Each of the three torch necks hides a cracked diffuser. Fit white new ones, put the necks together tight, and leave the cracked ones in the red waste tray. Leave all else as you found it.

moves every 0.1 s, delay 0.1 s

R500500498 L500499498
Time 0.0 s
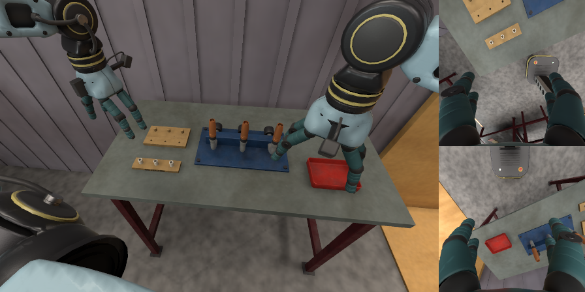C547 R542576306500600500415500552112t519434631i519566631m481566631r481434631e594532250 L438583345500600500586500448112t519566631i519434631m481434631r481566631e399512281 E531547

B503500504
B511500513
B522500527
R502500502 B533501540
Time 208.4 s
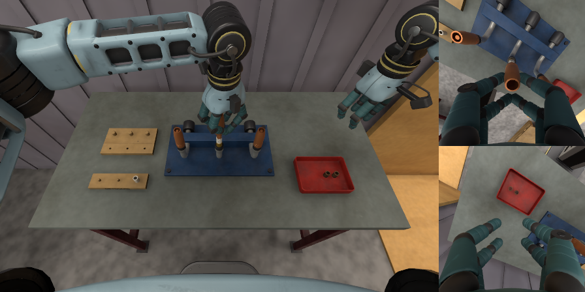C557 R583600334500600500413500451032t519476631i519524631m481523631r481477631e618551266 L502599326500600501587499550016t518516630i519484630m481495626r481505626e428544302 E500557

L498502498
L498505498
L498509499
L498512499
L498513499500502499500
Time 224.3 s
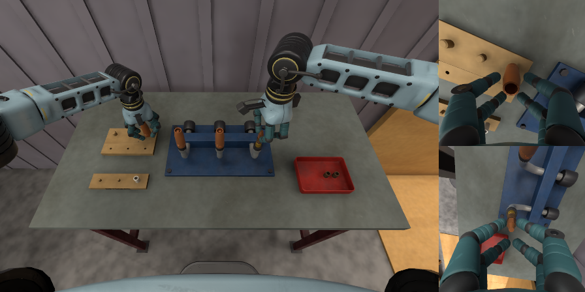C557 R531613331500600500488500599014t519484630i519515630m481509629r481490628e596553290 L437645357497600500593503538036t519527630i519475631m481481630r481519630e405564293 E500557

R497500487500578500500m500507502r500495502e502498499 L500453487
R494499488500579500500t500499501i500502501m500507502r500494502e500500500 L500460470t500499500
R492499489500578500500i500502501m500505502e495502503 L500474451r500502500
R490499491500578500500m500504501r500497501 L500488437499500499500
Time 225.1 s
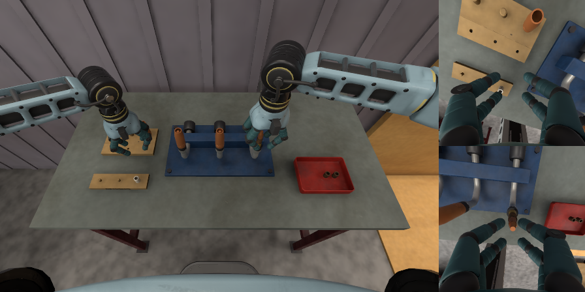C557 R527613326500600500600500499019t519482631i519517631m481518631r481483631e596555291 L436631331498600501593501538035t519525631i519475631m481476631r481525631e387557279 E500557

R490500505500578500500 L501516439
R491500507500578500500 L501527456499500499500
R492500509500578500500e489501506 L501535472
R494500510500578500500 L501537487
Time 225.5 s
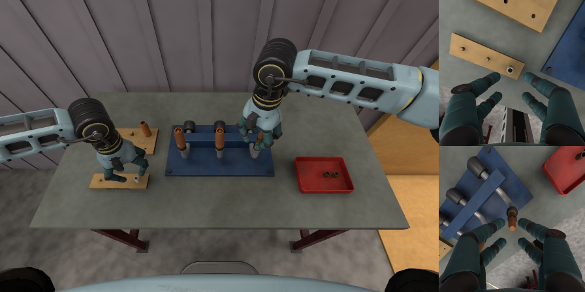C557 R523613328500600500565500424019t519482631i519517631m481518631r481483631e592556293 L436636314500600501593500538035t519525631i519475631m481476631r481525631e380558268 E500557

R497500511500578499500 L501533494
R500500511501578499500 L501522497
R503499511501578500500
R505499509501578500500
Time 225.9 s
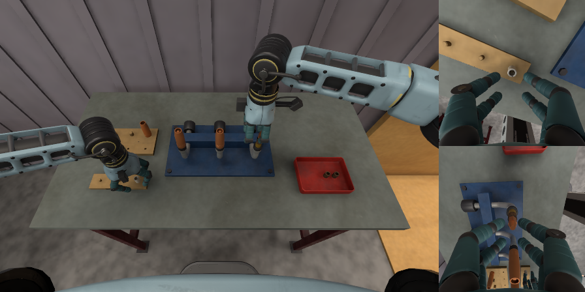C557 R522614331500600500486500401019t519482631i519517631m481518631r481483631e590556294 L437646312500600500593500537035t519525631i519475631m481476631r481525631e381561268 E500557

R507499508500578500500
R509499507500574500500 L500500499
R509500506500566500500 L500500499
R507500503500546500500
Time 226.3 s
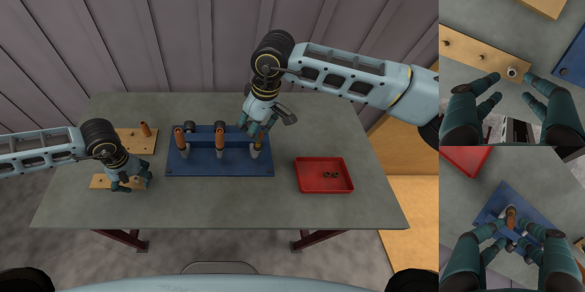C557 R524613334500600500417500444019t519482631i519517631m481518631r481483631e589558294 L436647312500600500593500537035t519525631i519475631m481476631r481525631e381561269 E500557

R504500501500526500500
hold
hold
hold
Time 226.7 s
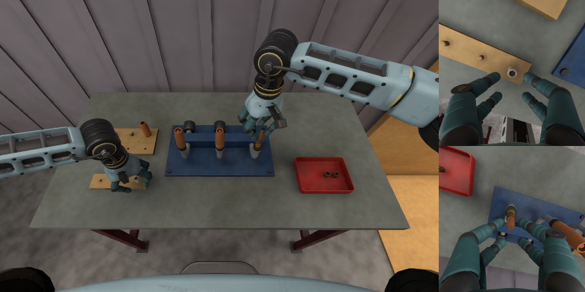C557 R526614335500600500404500472019t519482631i519517631m481518631r481483631e590558294 L436647312500600500593500537035t519525631i519475631m481476631r481525631e381561269 E500557

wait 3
R502499499 L501499499
L502499499
R503500499
hold
hold
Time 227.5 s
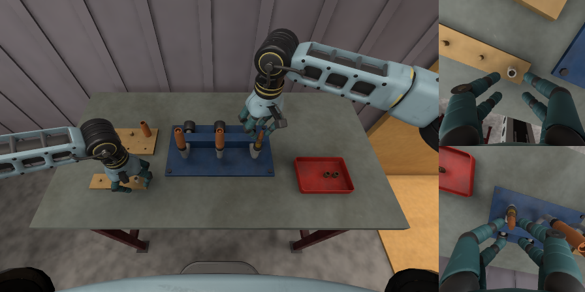C557 R526613335500600500404500472019t519482631i519517631m481518631r481483631e590558294 L437647312500600500593500537035t519525631i519475631m481476631r481525631e381562269 E500557

hold
R500499498
hold
Rt500505500i500495500m500495500r500505500
hold
R500500499500498500500i500495500m500495500r500505500
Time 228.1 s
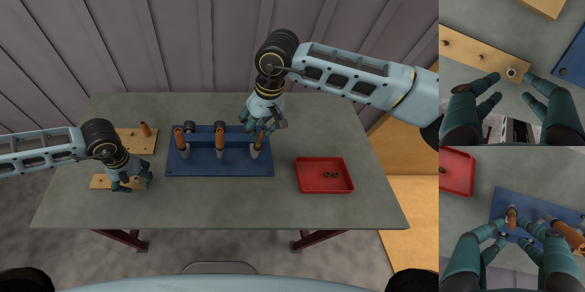C557 R526614335500600500404500472016t519484631i519516631m481516631r481484631e591558293 L437647312500600500593500537035t519525631i519475631m481476631r481525631e381562269 E500557

R500500499500496500500t500505500i500495500m500495500r500505500
R499500498500488500500t500506498i500490496m500491496r500509496
R497499497500476500500t500517491i500473484m500474485r500526485e497497502
R495499496500460500500t500526483i500461470m500463472r500536472
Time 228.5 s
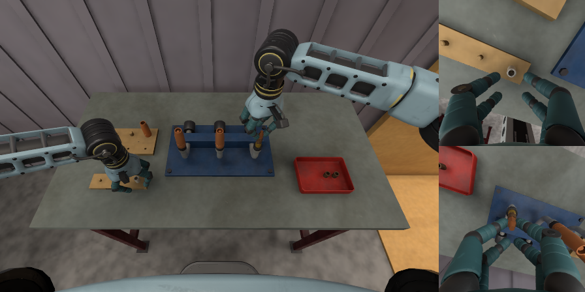C557 R526614335500600500406500466008t519488631i519512631m481508630r481492630e590558294 L437647312500600500593500537035t519525631i519475631m481476631r481525631e381562269 E500557

R494499493500444500500t500525484i500462471m500469476r500531476
R494498491500432500500t500525484i500461470m500468475r500532475
R494498489500426500500t499526483i500459467m500467473r500533473
R496498487500424500500m500466472r500533472
